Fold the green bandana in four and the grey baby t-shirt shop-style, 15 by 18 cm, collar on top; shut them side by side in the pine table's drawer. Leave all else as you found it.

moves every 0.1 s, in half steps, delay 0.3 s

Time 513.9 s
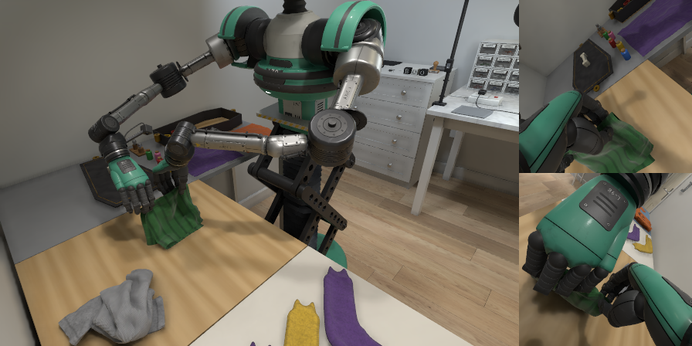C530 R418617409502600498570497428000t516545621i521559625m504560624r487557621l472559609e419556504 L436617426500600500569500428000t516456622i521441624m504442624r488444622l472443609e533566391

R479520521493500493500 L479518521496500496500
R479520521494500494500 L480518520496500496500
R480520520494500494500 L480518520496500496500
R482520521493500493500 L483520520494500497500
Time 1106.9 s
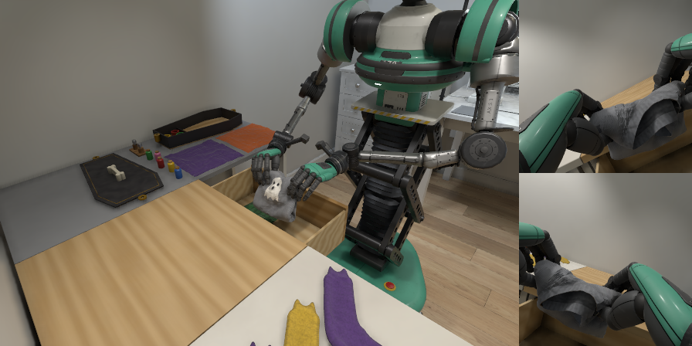C530 R500628451491566426446434448004t516536624i522555626m503555626r488551621l472550609e552588571 L519627432438573472554566552004t516460623i521441625m504442625r488447621l472446609e638593421

R500538503507500493500 L500538500507500493500t501485494
R499540501507500493500 L500538500507500493500
R499540499507500493500 L499540499506498491500
R497538497507500496500 L497538497504500493500
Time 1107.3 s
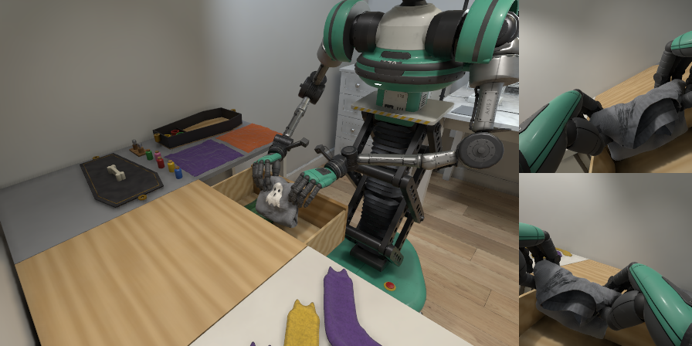C530 R501634452494569428443439445004t516536624i522555626m503555626r488551621l472550609e551588571 L520634432442577474557561555004t516460623i521441625m504442625r488447621l472446609e638594423

R494534494507500496500 L494534494506500494500i499512496
R491532492506500494500 L493534490506500494500
R486532489506500494500 L487532487506500494500
R484532487506500494500 L486532486506500494500i500513496r500501500e477494500
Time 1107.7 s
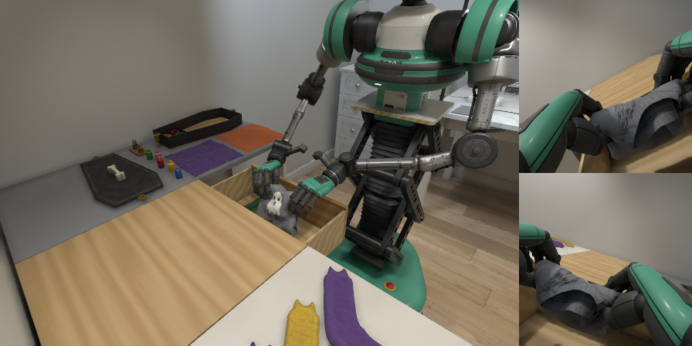C530 R501642451497573432441444442004t516536624i522554626m503555625r488551621l472550609e549589569 L520642432446581477559556557004t516460623i521441625m504442625r488447621l472446609e636594425

R484532487507500493500 L483530486506500494500
R486532486506500494500 L486532486506500494500
R486530486506500494500 L486532486506500494500m500505498
R487528487504500496500 L489526486506500494500
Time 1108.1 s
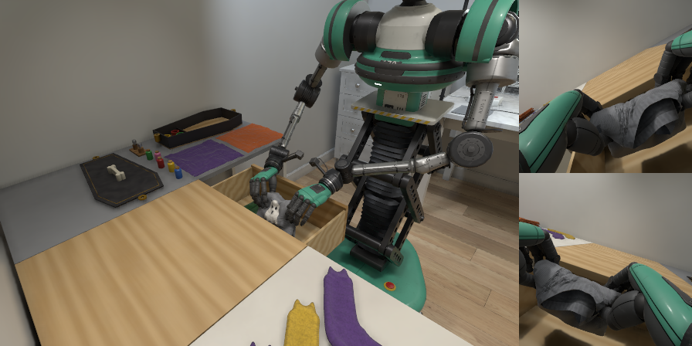C530 R498649449500576434438448440004t516536624i522554626m503555625r488551621l472550609e545590564 L517649430449584480561552560004t516460623i521442626m504442625r488447621l472446609e633594426

R487524490504500496500 L490522487504500496500t501484494
R491518492504500496500 L491518492503500497500l501501500
R494510494 L494512494
R497504497 L497506497501500499500m501505498
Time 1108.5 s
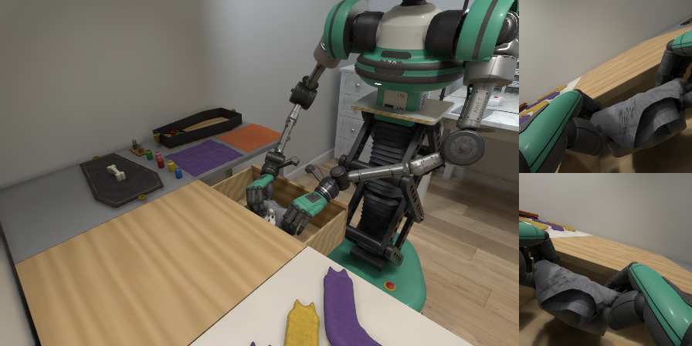C530 R496656446503578437437453439004t516536624i522554626m503555625r488551621l472550609e540590559 L514655427452586483563547562003t517460623i522442626m504442625r488448621l472446609e629593427

Lr500501500
hold
hold
Li498513495
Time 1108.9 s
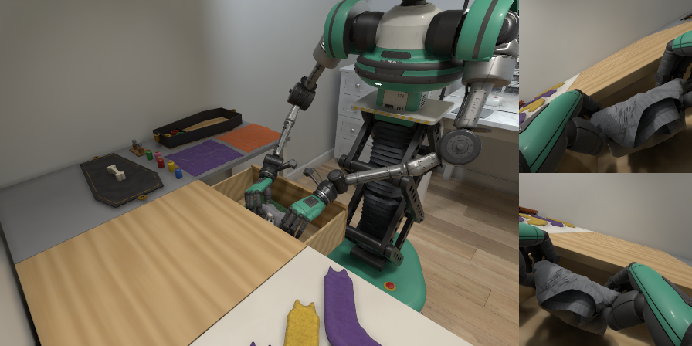C530 R495658445504579438436455438004t516536624i522554626m503555625r488551621l472550609e538590556 L513658426453587484564545562004t517461623i522442626m504442625r488448621l473447609e627593428

hold
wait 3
R497502497 L497502497
R493506496 L494504494
R491508494501500499500 L491508492501500499500
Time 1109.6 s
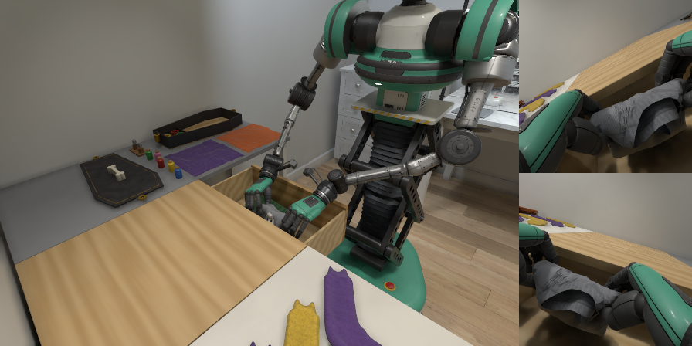C530 R495658445504579438436455438004t516536624i522554626m503555625r488551621l472550609e538590556 L513658426453587484564545562003t516461623i520442626m504442625r488449621l473447609e627593428

R491510494 L491510492
R493514496503500497500 L494514494500500497500
R496516496503500497500 L496516499501500496500
R500518503503500494500 L500518503504498493500
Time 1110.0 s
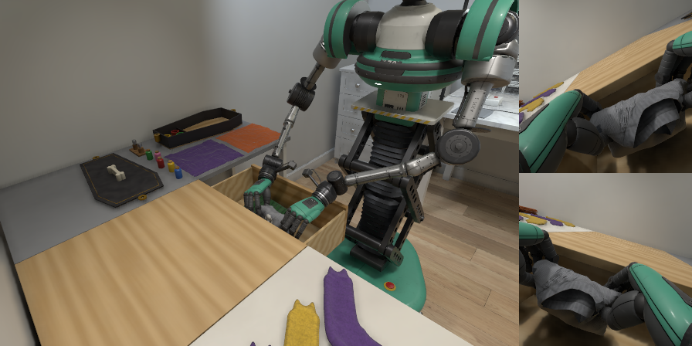C530 R494659445505579438436455438004t516536624i522554626m503555625r488551621l472550609e537590555 L512659425454587484564545562003t516461623i520442626m504442625r488449621l473447609e626593428

R504516507504500493500 L504516507506498491500
R507514513507500490500 L510514513506500491500
R513510513508500491500 L511510514506500491500
R514506514507500493500 L514506514507500493500
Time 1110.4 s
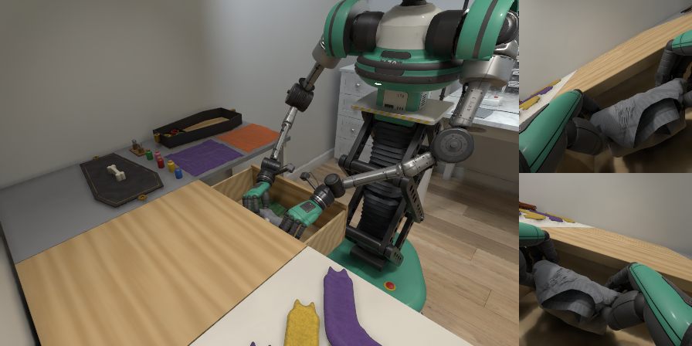C530 R493662444507580440435458437004t516536624i522554626m503555625r488551621l472550609e535590552 L511662425456589486565542563003t516461623i520442626m504442625r488449621l473447609e623592430

R517506514507500493500 L516506515507500493500
R516508515507500493500 L517508514508500491500
R514510514508500491500t501520493 L516510513508500491500
R513510513508500491500 L514510511508500491500
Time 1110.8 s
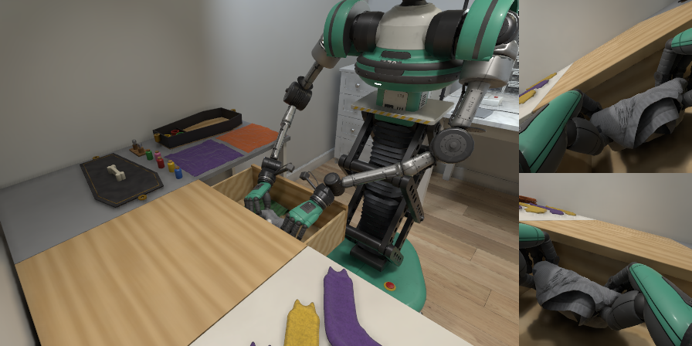C530 R495665447511582444433465435004t516536624i522554626m503554625r488551621l472550609e534588554 L514664427461592489567536565003t516461623i520442626m504443625r488449621l473447609e624593430

R511510511508500491500 L513510513508500491500
R513512513508498491500m501493497 L511512511508500491500
R511512511508500491500 L511514511508500491500
R511514511508500491500t501521492 L510514510508500491500
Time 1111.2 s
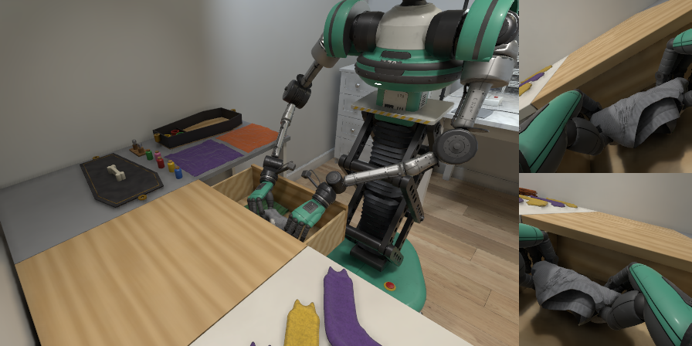C530 R498666450516584448431472434004t516536624i522554626m503554625r488551621l472550609e533587556 L517666430467594494569528567003t516461623i520442626m504443625r488449621l473447609e626593430

R510514510508500491500 L509514511508500491500
R509514508507500490500 L509516508508500491500
R509516508507500490500 L509516508508500491500
R509518508508500491500 L510516507508500491500
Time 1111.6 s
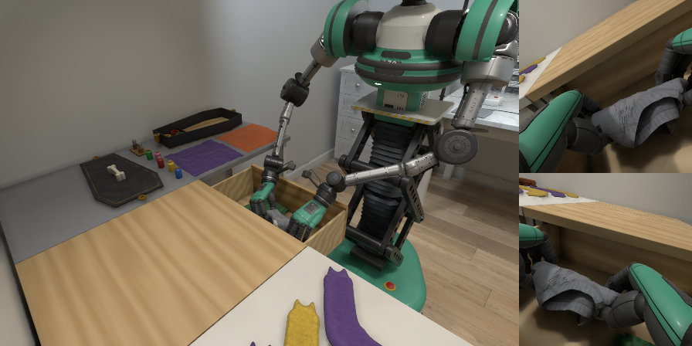C530 R501669452521586453430480432004t516536624i522554626m504554625r488551621l472550609e531585557 L520669433472596500570520568003t516461623i520442626m504443625r488449621l473447609e626594430

R509518508511500491500 L509516508508500491500
R507516507508500491500 L507516507508500491500e499504513
R506512506507500493500 L506514506508500491500e502510524
R506510506506500494500 L506512506e504512527
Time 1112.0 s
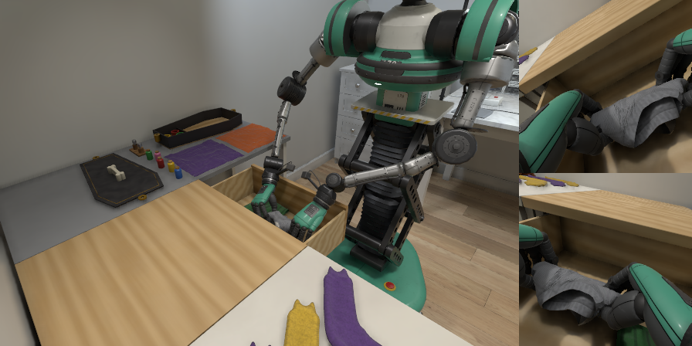C530 R503673454526587458429488431004t516536624i522554626m504554625r488551621l472550609e528584555 L522673435478597506571512569003t516461623i520442626m504443625r488449621l473447609e626594430

R501506504504500496500 L504508504504500496500e504508521
R500504503 Le501504513
hold
hold
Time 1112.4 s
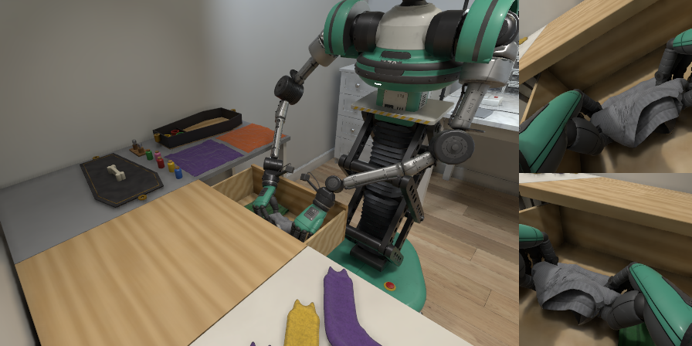C530 R505676455531587462428495431004t516535624i522554626m504554625r488551621l472550609e525582554 L523676436483598511572505570003t516461623i520442626m504443625r488449621l473447609e626595434

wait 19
R503500503t501520493 L503500503i500512496r500499500
R504500504t500514495i498493497m500497498r500502500l500503500 L504500504t500490496i500508497m500502499r500497500l499497500
R506500506t500502499i498503500m500505500r500509501l499509500 L506500506t499502500i500499499m500497500r500491500l500494500
R504498504501500499500t499501500i499504500m500504500r500506501l502506499 L504498504501500499500t499505501i500498500m500497501l501494500
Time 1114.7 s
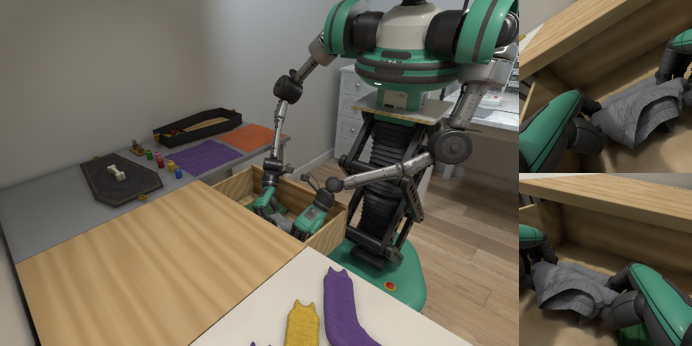C530 R505676456532587463428497431004t516535624i522554626m504554625r488551621l472550609e524582553 L523676436484598512572503570003t516461623i520442626m504443625r488449621l473447609e626595436

R504498504t499494500i500509500m500509500r500510501l500512500 L504500504t499511501i500492500m500492501r500491500l499489500
R504498504t499497500i500505499m500504499r500503500l500506500 L504500504t499507501i500496500m499497501r500496500l500494500
R504498504t500492500i500508500m500506500r500507500l500509500 L506500506t500509500i500493500m500494500r500492500l500492500e507506507
R507498504t500498500i500502500m500501500r500502500l500504500 L506498506t500502500i500499500m500499500r500497500l500497500e507506507
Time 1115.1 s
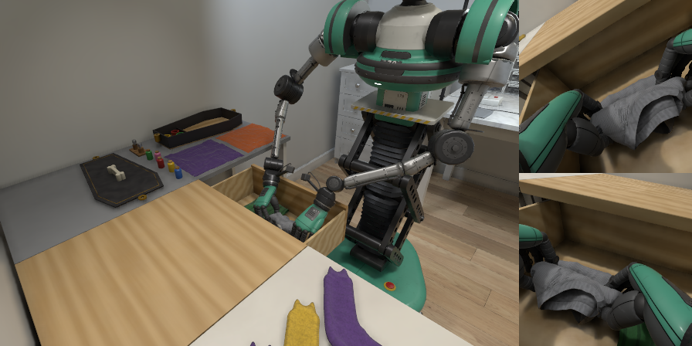C530 R506676457532587463428497431007t515535624i521557626m504558625r488558621l472556609e525582554 L524676437484598512572503570009t516464624i521440625m504440625r488442621l473441609e627596436

R507500504501500499500t500494500i500506500m500506500r500507500l500508500 L506498506501500499500t500505500i500495500m500494500r500493500l500493500e506504506
R504500504t500498500i500501500m500503500r500503500l500504500 L506498503t500501500i500499500m500498500r500498500l500498500e503502503
R503498503t500493500i500507500m500507500r500507500l500508500 L506500503t500506500i500494500m500494500r500493500l500493500e504502504
R504500504t500498500i500502500m500502500r500502500l500502500 L504500504t500501500i500499500m500499500r500499500l500499500e504502504
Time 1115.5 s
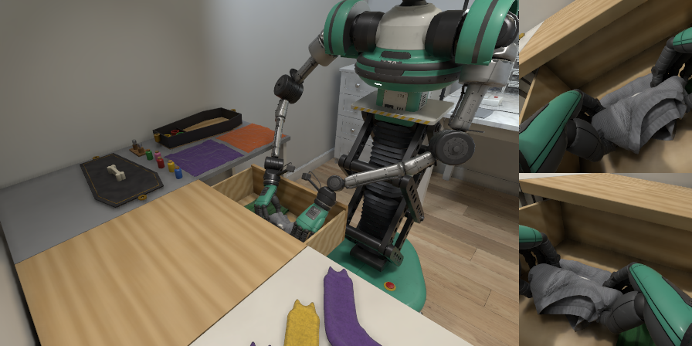C530 R507676458532587464428498431021t515529624i521565625m504564625r488565622l473566609e525582555 L525676438485598512572502570025t515474624i521434626m504434626r488434621l473432609e628596437

R506500506501500499500t500493500i500507500m500506500r500506500l500506500 L504500504501500499500t500506500i500494500m500494500r500494500l500494500e503502503
R506500506t500498500i500502500m500502500r500502500l500502500 L504498504t500501500i500499500m500499500r500499500l500499500e504502501
R504498504t500493500i500506500m500507500r500507500l500507500 L504498504t500506500i500493500m500494500r500494500l500494500e504502501
R504498504t500498500i500501500m500502500r500502500l500502500 L506500506t500501500i500499500m500499500r500499500l500499500e506502503
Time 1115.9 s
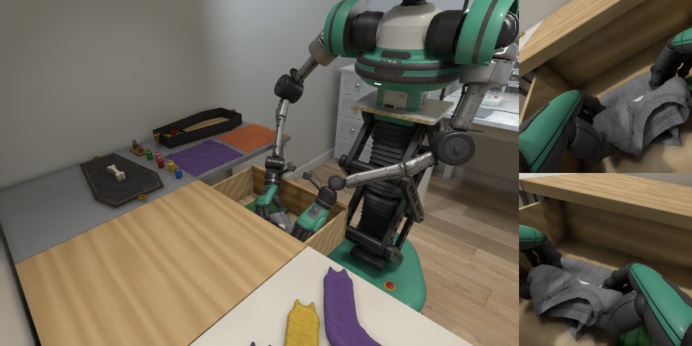C530 R507676458533587464428499431032t515524624i521570625m504570625r488571622l472573609e525581556 L526676439485598513572502570033t515477625i521429626m504429626r488428621l472427609e629597437

R506498506t500493500i500506500m500507500r500507500l500506500 L504500504501500499500t500506500i500494500m500494500r500494500l500494500e504502504
R506500506501500499500t501498500i500502500m500502500r500502500l500501500 L504500504t500501500i500499500m500499500r500499500l500499500
R504500504t501493500i500507500m500506500r500506500l501505500 L504498504t500506500i500494500m500494500r500494500l500494500
R504498504t500498500i500502500m500501500r500501500l500502500 L506500506t501502500i500499500m500499500r500499500l500499500
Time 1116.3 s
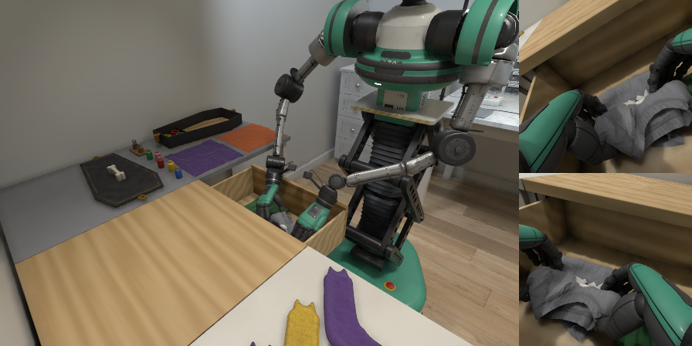C530 R508676459533587465428500431042t514518624i521575625m504576625r488576622l472578609e526581557 L527676440486598513572501570042t515481625i521424626m504424626r488424621l472422610e630597438

R507500504t500493500i500507500m500506500r500506500l500507500 L506500506t501507500i500494500m500494500r500494500l500494499
R506500503501500499500t500498500i500502500m500502500r500502500l500502500 L506500506501500499500t500502500i500499500m500499500r500499500l500499500
R504500504t500493500i500506500m500507500r500507500l500506499 L504498504t500506500i500494500m500494500r500494500l500494500
R504498504t500498500i500502500m500502500r500502500l500501500 L504498504t500502500i500498500m500498500r500498500l500498500
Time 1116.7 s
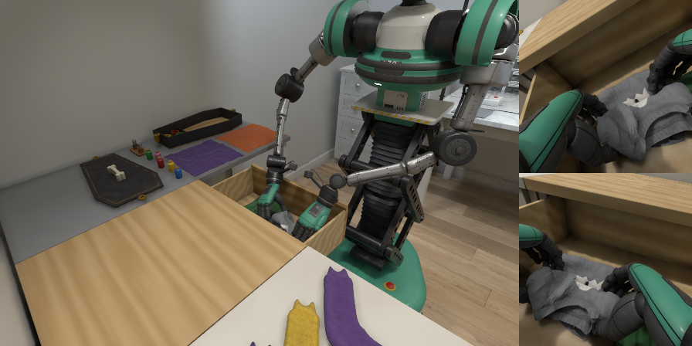C530 R509676460534587465428500431053t515513624i521581625m504581625r488581622l473583609e526581558 L528676441487598514572500570051t515486625i521420626m504420626r488420621l472417610e631598438

R506500506t500493500i500507500m500507500r500507500l501503500 L504498504t500507500i500493500m500493500r500493500l501497500e506504508
R504498504501500499500t500494500i500506500m500506500r500506500l501503499 L504500504501500499500t500508500i500492500m500492500r500492500l501494498
Rl500504499 L503500503l501495499
Rl500504499 Lm500497499l500496499
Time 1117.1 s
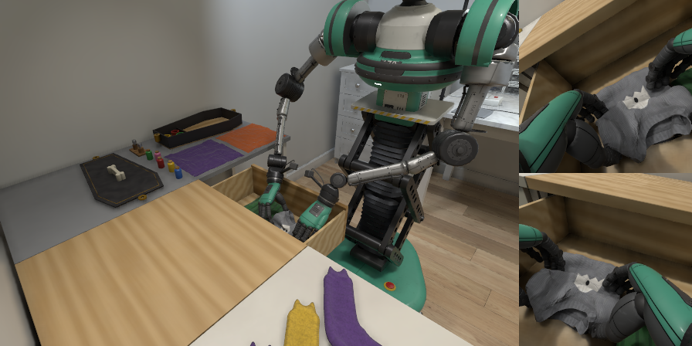C530 R510676461535587466428501431064t515508624i521586626m504586625r487587622l472589609e526581559 L529676442487598515572499570061t515491625i521415626m504415626r488415622l472412610e632598438

hold
Li500499500r500502500l499500500
Lt500495500i500501500m500501500r500505500l500503501
Rt500497500i500503500m500503500r500503500l499504499 L501498501t500495500r500504500
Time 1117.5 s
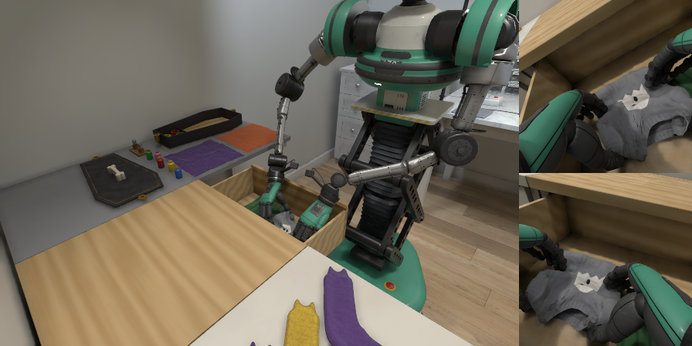C530 R511676462535587466428502431075t515502624i521592626m504592625r487592622l473592608e526581559 L530676442488598515572498570076t515498625i521408626m504408626r487407622l473407608e633598439

R501498501 L503498503t500499500i500500499m500499500r500499500l500498499e503502508
R503498503501500499500t500496500i500504500m500504500r500505500l499505498 L503498503501500499500t500507500i500496500m500495500r500493500l499493497e506504514
R504498504503500497500l500503499 L503498503503502497500t500508500i500495500m500494500r500492500l500493497e504504516
R504498504t500496500i500504500m501504500r500504500l500503498 L503498503m500496500l499493497e504504516
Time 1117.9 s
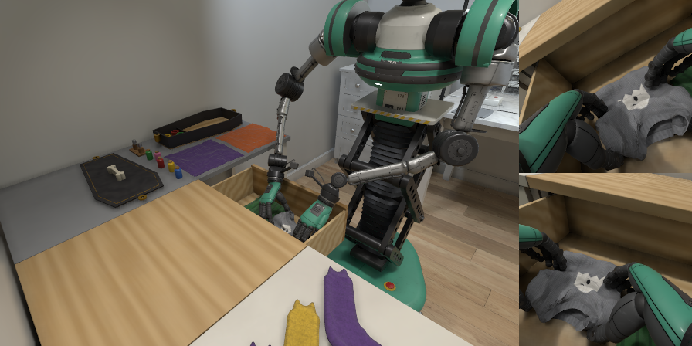C530 R511676462535587466428502431077t515501624i521593626m504593625r487593622l473593608e526581559 L530676442488598515572498570072t515495625i521408626m504409625r488411622l473411609e633598439

R503496503501500499500l500502499 L504496504501500499500t500505500i500496500m500496500r500495500l499493497e504504516
R504498504501500499500t500496500i500504500m500505500r500504500l500503498 L503496506501500499500t500505500i500495500m500495500r500495500e503504514
R503498503503500497500l500502499 L504498504503500497500r500496500l499493497e503504514
R504498501t500496499i500504499m500505500r500505499l500503498 L503498503t500504499i500496499m500495500r500495500l499493497e503504514
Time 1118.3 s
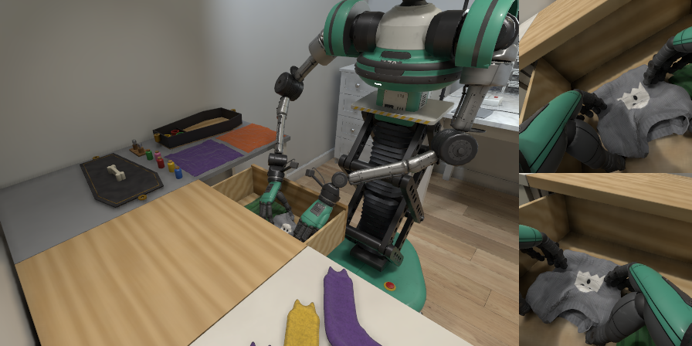C530 R512675463536587467428504431086t515496624i521597626m504597625r487598622l472598606e526580560 L530676443489598516572496569084t515503625i521404626m504403625r487403622l474408608e634599442

R504496501m500503500l500501500 L504498501501500499500l499493497e503502514
R504498504503500497500t501496499i500504499m500504500r500504500l500502499 L503498503501500499500t500504499i500496499m500496500r500496500l500495497e503502514
R504498504r500503500l500502499 L503498503503500497500l500496498e500502514
Rl500502499 L503498503
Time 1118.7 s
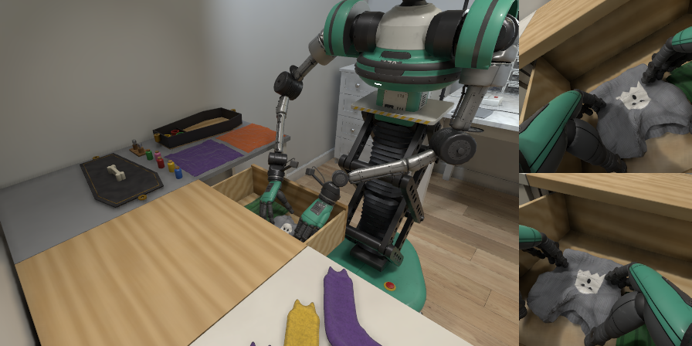C530 R512675463537587469428506431095t515492624i521602625m504602625r487602622l472601604e525579560 L531675444491598518572494569095t515508624i521398625m504398625r487398622l472401605e634600445

L501498501
hold
hold
R500492500 L500492500
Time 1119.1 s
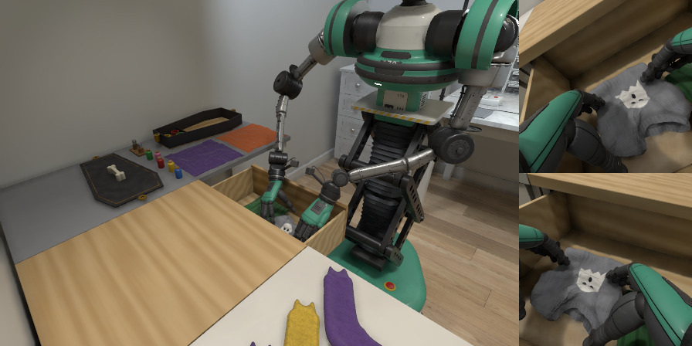C530 R513675464539587470428508431096t515488623i522606624m504606625r487607622l472603603e525579560 L532675444492598519572492569096t515512623i521394624m504394625r487394622l472397603e635600448

R499482499499500501500 L500484500499500501500
R499470499499500504500 L500472500497500503500
R499464499497500506500 L497464500496500504500
R497456500496498507500 L497454497494500506500
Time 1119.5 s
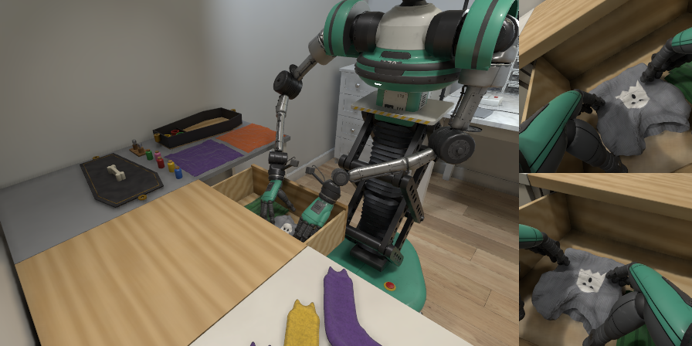C530 R513673464538587469428507431096t515488623i522606624m504606625r487607621l472604602e524578561 L532673444492598519572493569096t515512623i521394624m504394625r487393622l472396602e636600447

R496452501496498507500 L497450497493500507500
R494448503497500511500 L500450494492500509500
R492448506497502517500 L500450494492500511500
R486448509496502518500e514488534 L503450491492500511500
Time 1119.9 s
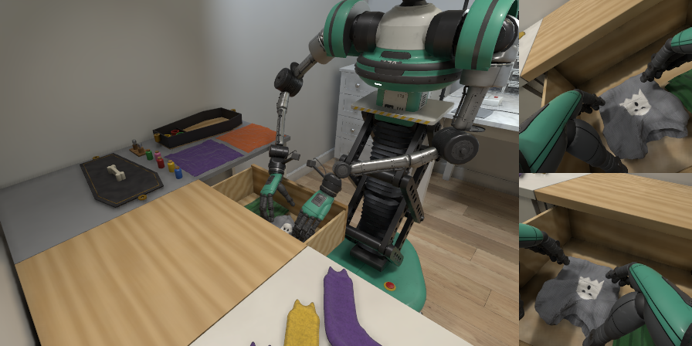C530 R512666464535588468428503430096t515488623i522606624m504606625r487607621l472604602e526577565 L531666444489598516572497569096t515512623i521394624m504394625r487393622l472396602e638600447

R485448510496500518500 L503450491492500511500
R480450511499500518500 L504452490490500513500
R480454511499500518500 L504454487489500511500
R479456513497500520500 L507454487489500511500
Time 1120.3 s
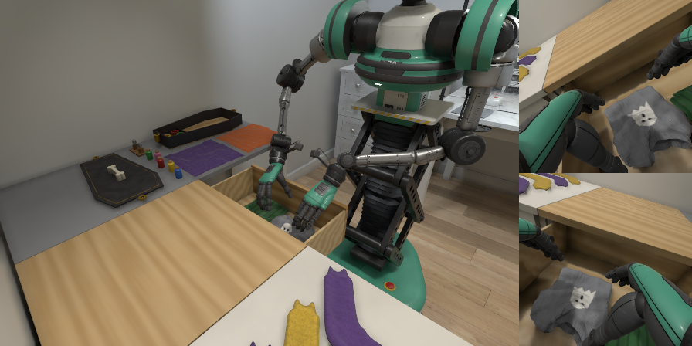C530 R510656465524591466428493431096t515488623i522606624m504606625r487607621l472604602e528575572 L531656442481598510572507569096t515512623i521394624m504394625r487393622l472396602e642601447

R483458514494500520500 L508456486490500513500
R485460518494500520500 L513460484490500513500
R487462521496502521500 L515460482489500511500
R489462523494502523500 L521460479489500511500
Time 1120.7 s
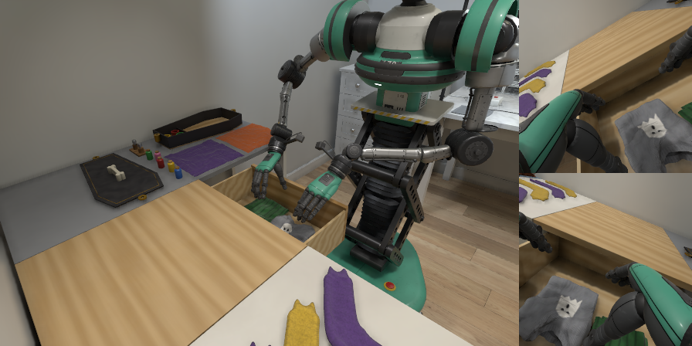C530 R505647467512593464430483431096t515488623i521606624m504606625r487607621l472604602e530572577 L532646440473596503571518568096t515512623i521394624m504394625r487394622l472396602e647601446

R492464526494502523500 L525462477489500511500
R492466531494500523500 L531462474489500511500
R493468535494500523500 L532464473489500511500e545490494
R493474535494500520500 L532470473490500510500
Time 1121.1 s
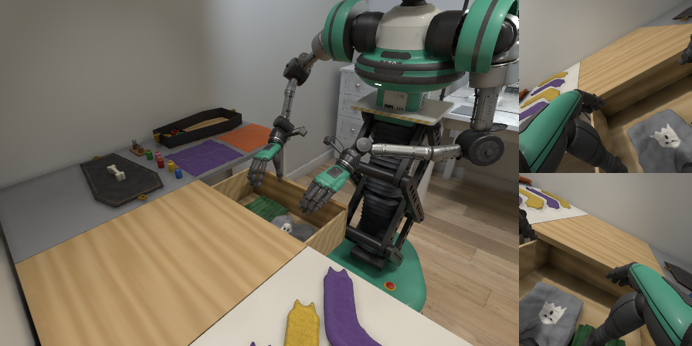C530 R502639472498592461432470433096t515488623i521606624m504606625r487607621l472604602e536570583 L535638436465594496569529567096t515512623i521394624m504394625r487393622l472396602e653601444

R496478530497500517500 L530474476492500509500
R496484524499500513500 L524482479493500507500
R496488516499502510500 L517486486494500506500
R497494509
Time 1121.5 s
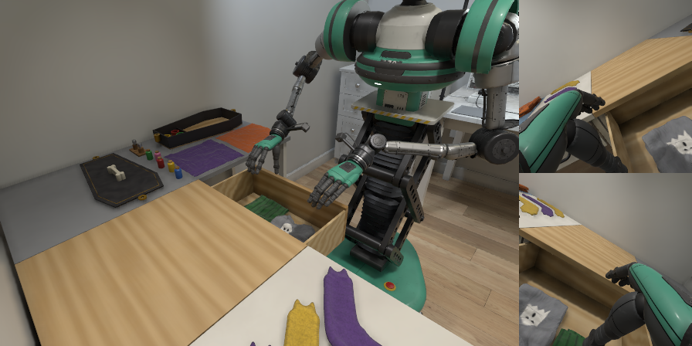C530 R499632479484589457438457434096t515488623i521606624m504606625r487607621l472604602e547570589 L541631430459590489566538564096t515512623i521394624m504394625r487393622l472396602e662599442

R500498503499500501500
hold
L500500500
hold
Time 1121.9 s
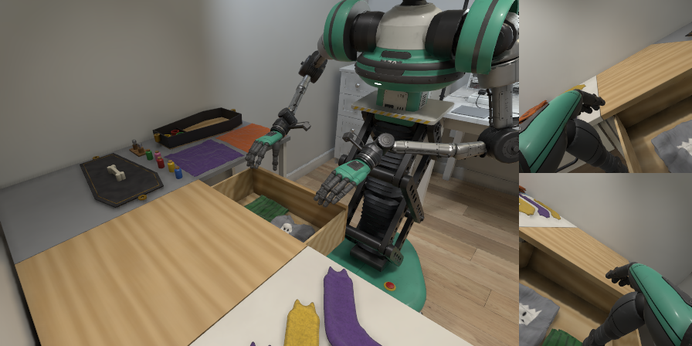C530 R499630481479588457440453435096t515488623i521606624m504606625r487607621l472604602e554570591 L544629427456588486565543563096t515512623i521394624m504394625r487394622l472396602e667597440

L499502499t500496501i500505501m500505500r500505500l500504502
L494504503501500499500
L489508506t500495501i500508501m500505500r500505500l500504502
L483510509501500496500t500494500i500506500m500505500r500505500l500505502
L479514510503498494500t500494500i500505500m500505500r500505500l500506502
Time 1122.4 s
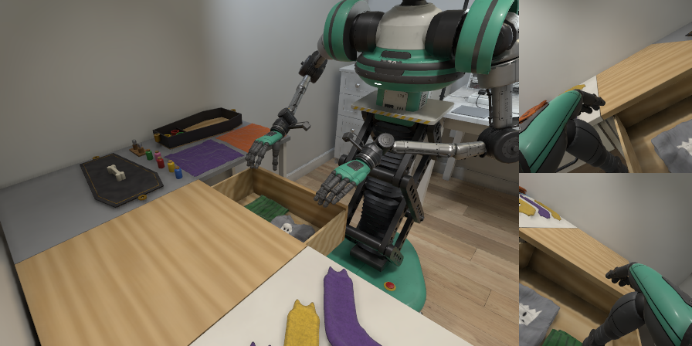C530 R499630481479587456440453435096t515488623i521606624m504606625r487607621l472604602e554570591 L544629427456589486565543563096t515511623i521396625m504395625r487395622l472397603e667597440

L475518511501498493500t500495500i500504500m500505500r500505500l500505502
L475520511501498493500t500494500i500505500m500505500r500505500l499505501
L475520511501500493500t500494500i500505500m500505500r500505500l499503500
L476520513503500494500t500495500i500505500m500505500r500505500l499502500
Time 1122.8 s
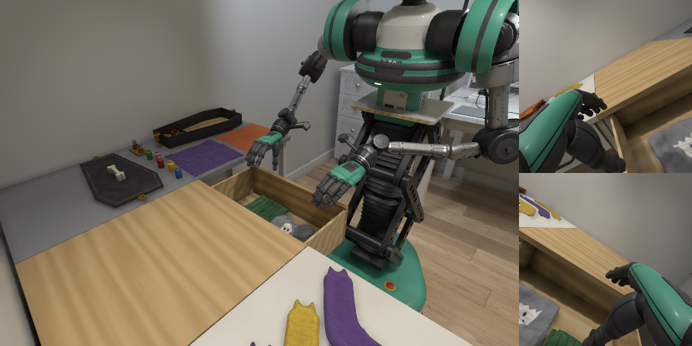C530 R499630481479588456440453435096t515488623i521606624m504606625r487607621l472604602e554570591 L541631429458590487566540564084t515503624i521405625m504402625r487402622l473409608e663598441

L477522511503498494500t500495500i500505500m500505500r500505500l499499499
L476520510503498494500t500495500i500505500m500505500r500505500l499497498
L477520509501500493500t500495500i500505500m500505500r500505500l499496498
L479520507501500493500t500495500i500505500m500505500r500505500l499492498
